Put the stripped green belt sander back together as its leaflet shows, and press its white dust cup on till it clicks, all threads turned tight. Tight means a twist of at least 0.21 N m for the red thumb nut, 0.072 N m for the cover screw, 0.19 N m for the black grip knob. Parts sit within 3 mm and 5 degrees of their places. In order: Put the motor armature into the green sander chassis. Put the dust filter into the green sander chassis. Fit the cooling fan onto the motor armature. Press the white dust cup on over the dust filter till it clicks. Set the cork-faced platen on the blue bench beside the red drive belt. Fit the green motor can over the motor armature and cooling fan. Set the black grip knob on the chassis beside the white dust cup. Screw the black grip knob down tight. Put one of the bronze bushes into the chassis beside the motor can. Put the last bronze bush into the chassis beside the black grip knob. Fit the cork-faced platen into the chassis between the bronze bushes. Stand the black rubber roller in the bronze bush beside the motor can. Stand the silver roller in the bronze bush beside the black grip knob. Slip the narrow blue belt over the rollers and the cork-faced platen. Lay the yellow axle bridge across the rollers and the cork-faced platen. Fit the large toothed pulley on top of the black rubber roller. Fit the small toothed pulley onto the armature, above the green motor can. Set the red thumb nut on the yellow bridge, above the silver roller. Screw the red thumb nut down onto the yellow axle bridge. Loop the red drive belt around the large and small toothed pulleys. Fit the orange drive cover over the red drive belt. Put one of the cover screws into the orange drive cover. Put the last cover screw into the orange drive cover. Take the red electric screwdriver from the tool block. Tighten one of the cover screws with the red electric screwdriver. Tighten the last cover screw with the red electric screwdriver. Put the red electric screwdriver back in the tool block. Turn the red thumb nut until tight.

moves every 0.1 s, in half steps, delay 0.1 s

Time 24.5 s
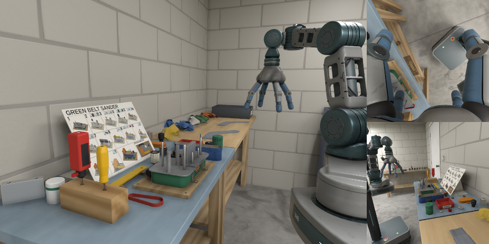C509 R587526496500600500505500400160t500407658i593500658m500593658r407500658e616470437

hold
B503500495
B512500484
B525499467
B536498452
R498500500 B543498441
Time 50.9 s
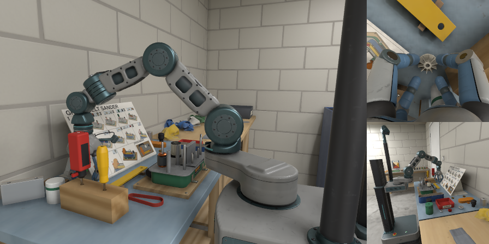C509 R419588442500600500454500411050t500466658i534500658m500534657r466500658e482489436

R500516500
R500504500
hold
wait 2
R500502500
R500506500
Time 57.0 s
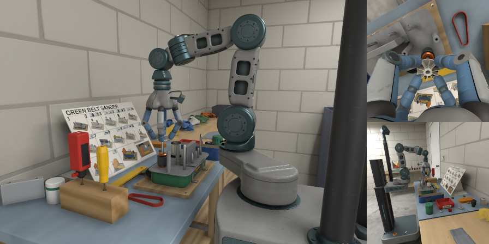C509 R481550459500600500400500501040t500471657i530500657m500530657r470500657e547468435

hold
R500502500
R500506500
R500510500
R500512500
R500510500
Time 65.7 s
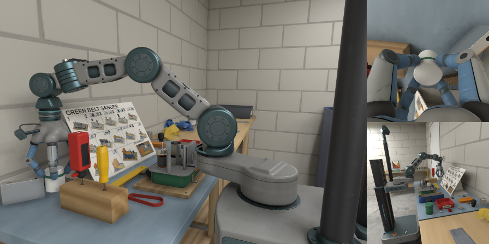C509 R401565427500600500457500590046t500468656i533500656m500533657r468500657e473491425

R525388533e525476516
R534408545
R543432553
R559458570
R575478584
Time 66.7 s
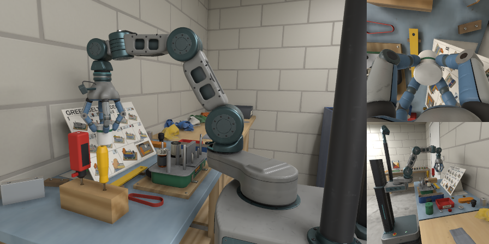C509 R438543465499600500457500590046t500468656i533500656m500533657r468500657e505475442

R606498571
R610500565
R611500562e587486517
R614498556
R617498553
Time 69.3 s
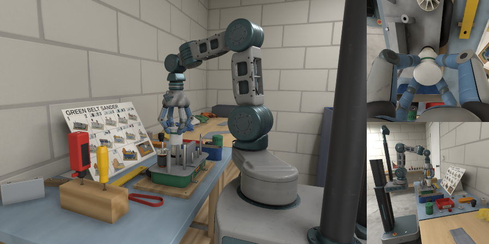C509 R493551490500600500458500591046t500468656i533500656m500533657r468500657e546468445

hold
R500512500
R500528500t500527487
R500540498
R500544498
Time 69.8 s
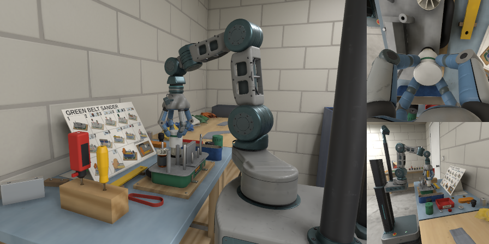C509 R493556489500600500458500591046t500468656i533500656m500533657r468500657e545469446

R500536500
R500522500
R500510500
hold
hold
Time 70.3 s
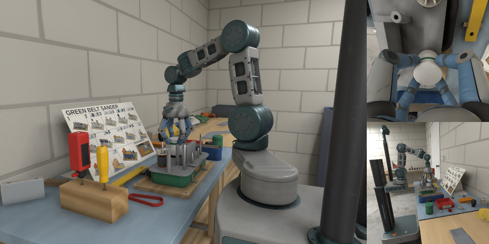C509 R493562489500600500458500591046t500468656i533500656m500533657r468500657e544469447

R500500500
R500504500
R500508500
R500510500
R500510500
R500508500
hold
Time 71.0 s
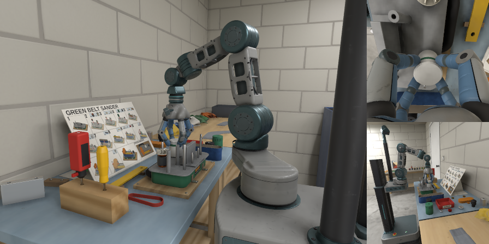C509 R493564490500600500458500591046t500468656i533500656m500533657r468500657e543469448

hold
R500506500
R500510500
R500514500
R500516500
R500518500
Rt500528486
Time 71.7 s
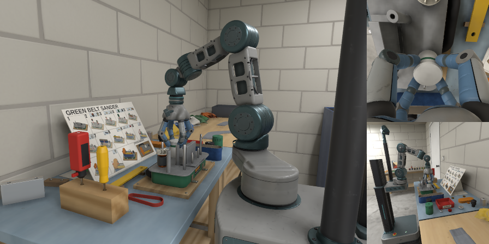C509 R493564490500600500458499591046t500468656i533500656m500533657r468500656e543469448

R500510500
R500504500
R500498500
R500492500
hold
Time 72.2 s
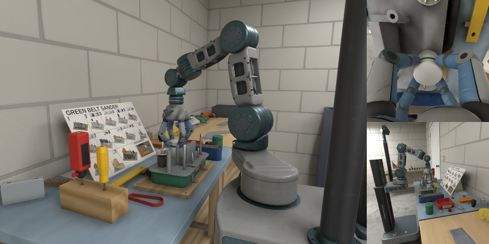C509 R493564490500600500458500591046t500468656i533500656m500533657r468500656e543469447

hold
R500498498
hold
hold
hold
R500500500500500500500
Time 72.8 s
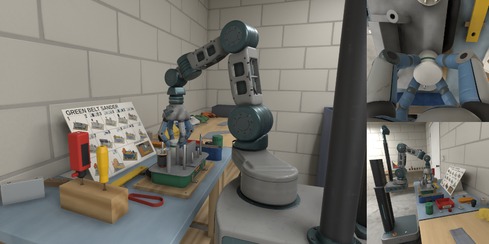C509 R493564489500600500458500591048t500467656i534500656m500534657r467500657e543469447

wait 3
Rt500527487i459500476m500459476r541500476
Rt500513495i479500491m500479491r521500491
Rt500499500i501500500m500501500r499500500
Rt500498500i502500500m500502500r498500500
Rt500498500i502500500m500502500r498500500
hold
hold
R500484500
R498460500
R493446496500498500500
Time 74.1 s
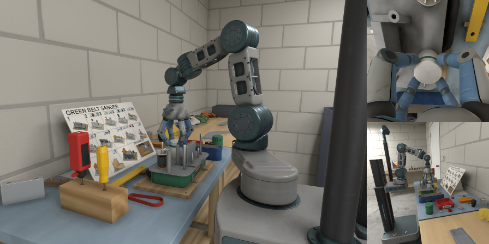C509 R492561490500600500458500591052t500464656i536500657m500536657r464500657e544469446

R482446490500496500500
R460460478500490500500t500499500i501500500m500501500r498500500
R434478466502484500500t500498501i502500501m500502501
R412492454504480501500r498500501
R400496447503478503500t500498501
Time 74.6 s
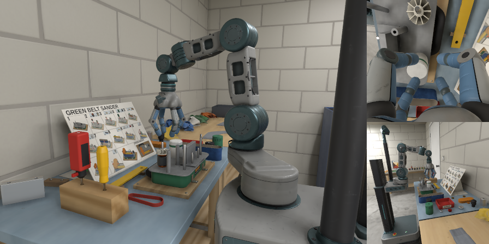C509 R479552483499600502448498586055t500463657i537500657m500537657r463500657e539469444

R395498442503476503500m500501500
R395498442503476503500r499500500
R393498441503476503500
R392498443503476505500
R394498444503476505500
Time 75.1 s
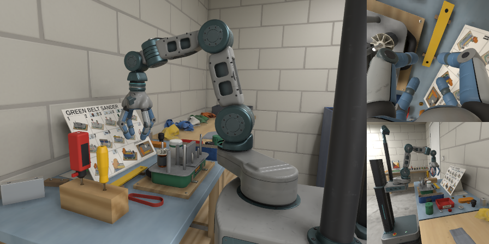C509 R451551468496600504431494572057t500462657i538500657m500538657r462500657e520471442

R394498444503476505500
R394498444503476505500
R392500443502476507500
R394500444502476507500
R395498442503476505500
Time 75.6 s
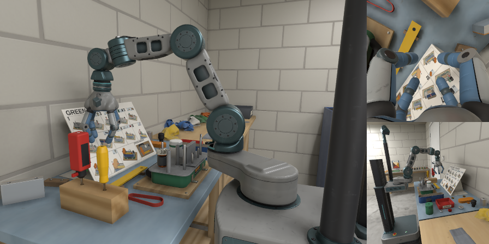C509 R423551453491600505417490555057t500462657i538500657m500538657r462500657e498476436

R395498442503476505500
R392500443502476507500e416546472
R396500446502478507500
R400500447501478506500
R409502451501480506500
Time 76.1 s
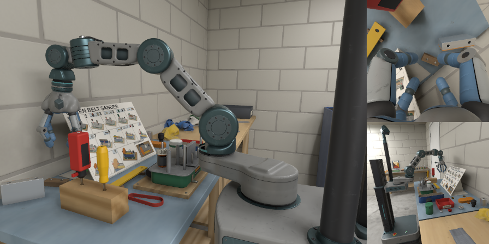C509 R395550438487599503408487536057t500462657i538500657m500538657r461500657e475489428

R423508461501482504500
R445512472501488504500
R465516481501492504500
R483512492
R492504498
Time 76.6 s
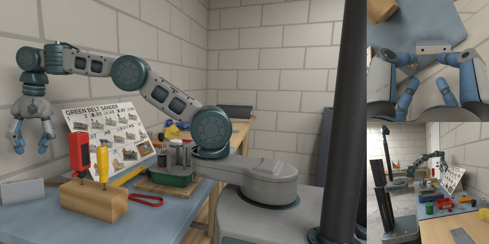C509 R382553431484599502405484526057t500462657i538500657m500538657r461500657e463498422

hold
hold
R501502502
R500518500
R500536498
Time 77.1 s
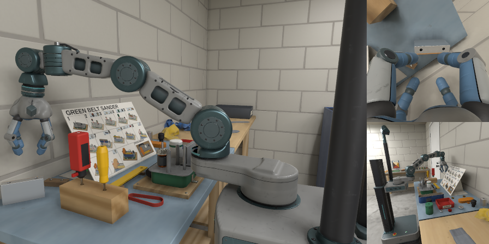C509 R381555431484599503405484526057t500462657i538500657m500538657r461500657e463499423

R499550498
R500558500
R500562500
R500564498
R500564500
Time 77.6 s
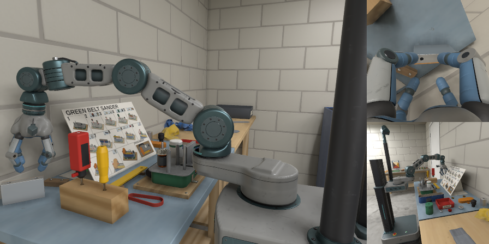C509 R381570431484599503405484526057t500462657i538500657m500538657r461500657e463501424

R500560498
R502546500e498518508
R502530500
R500514502
hold
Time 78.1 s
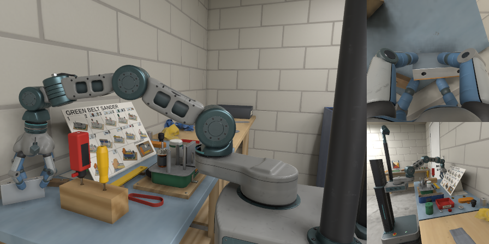C509 R381581431484599503405484526057t500462657i538500657m500538657r461500657e463504425

hold
Rt500505500i495500500m500495500r505500500
hold
Ri495500500m500495500
Rt500505500i495500500m500495500r505500500
Ri495500500m500495500r505500500
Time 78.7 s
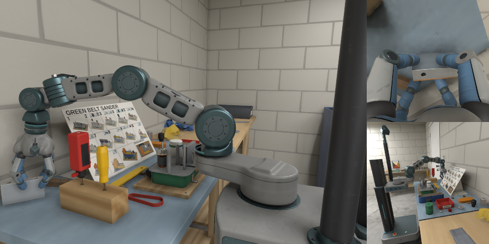C509 R381581431484599503405484526047t500467657i532500657m500533658r467500657e463504425

Rt500505500i495500500m500499500r505500500
Rt500504499i494500498m500493498r506500498
Rt500513494i480500491m500479491r520500491
Rt500521489i468500482m500466482r532500483
Rt500523488i465500479m500463479r536500480
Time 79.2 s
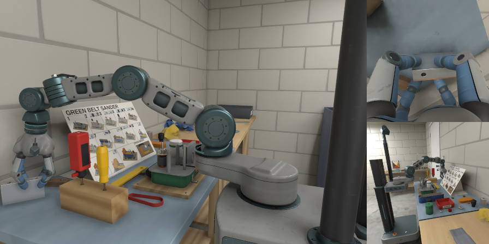C509 R381581431484599503405484526039t500472656i528500657m500530657r471500657e463504425

Ri466500480m500465480
Rr534500481
hold
Rt500521490
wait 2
R500488500
R500472500
R502454500
R502438500
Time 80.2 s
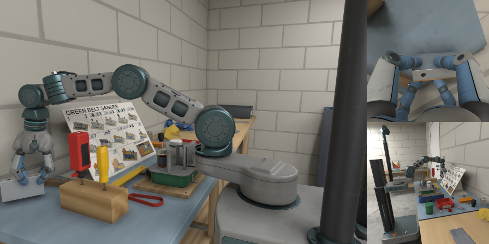C509 R381574431484599503405484526038t500472656i528500656m500529657r471500657e463503425

R500426500
R500418500
R500418498
R504422501
R519446509500500498500
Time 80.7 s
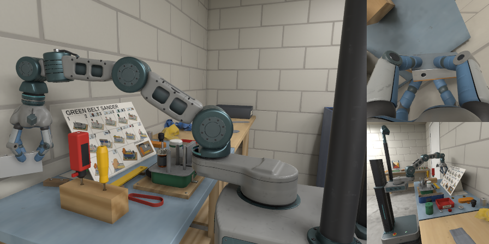C509 R382554431484599503405484526038t500472656i528500656m500529657r471500657e464498423

R539470520499500496500
R570478533
R595472539
R614464538
R620464531e618438539
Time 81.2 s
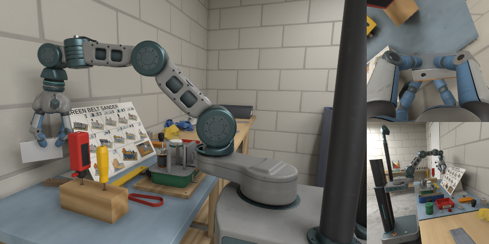C509 R401548438485599503405485526038t500472656i528500656m500529657r471500657e482484430

R624466524
R625468518
R624482505
R621504494
R621522486
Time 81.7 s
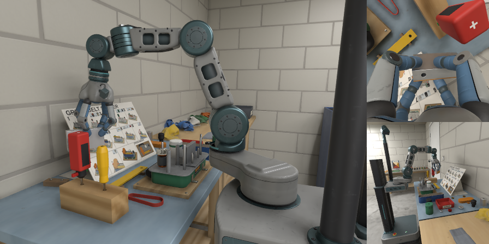C509 R433543442485599503405484526038t500472656i528500656m500529657r471500657e515471435

R621532477
R619536467
R617536458
R613536447t500520490i467501481r534501480
R609536440
